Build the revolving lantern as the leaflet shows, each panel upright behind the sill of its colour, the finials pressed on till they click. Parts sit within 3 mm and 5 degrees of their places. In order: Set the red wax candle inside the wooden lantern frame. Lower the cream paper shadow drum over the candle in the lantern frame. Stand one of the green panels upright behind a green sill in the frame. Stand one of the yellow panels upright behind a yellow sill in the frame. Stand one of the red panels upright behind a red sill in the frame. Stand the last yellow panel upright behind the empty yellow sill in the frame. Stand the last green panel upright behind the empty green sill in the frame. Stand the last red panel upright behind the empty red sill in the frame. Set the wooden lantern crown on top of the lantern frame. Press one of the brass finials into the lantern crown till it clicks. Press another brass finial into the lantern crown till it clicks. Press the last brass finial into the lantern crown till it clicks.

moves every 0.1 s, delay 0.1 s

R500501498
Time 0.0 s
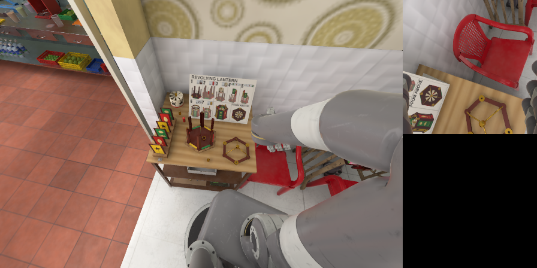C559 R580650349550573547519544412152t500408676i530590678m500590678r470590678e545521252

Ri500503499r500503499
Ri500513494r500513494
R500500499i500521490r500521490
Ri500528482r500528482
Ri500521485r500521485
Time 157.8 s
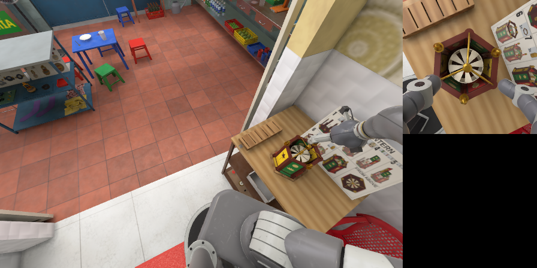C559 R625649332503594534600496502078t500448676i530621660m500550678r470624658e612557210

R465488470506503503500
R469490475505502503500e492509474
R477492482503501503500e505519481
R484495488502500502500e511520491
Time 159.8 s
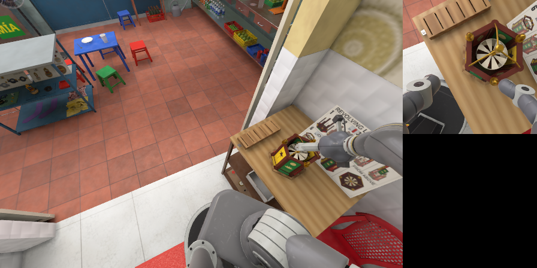C558 R608644324500591542600500498079t500448676i530625657m500550678r470625657e603561198

R499500498500501500500
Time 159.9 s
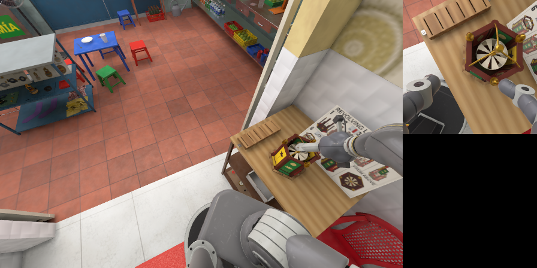C558 R608644324500591542600500498079t500448676i530625657m500550678r470625657e603561198

hold
hold
hold
hold
hold
hold
R499500498
hold
hold
hold
hold
hold
R498500500
done
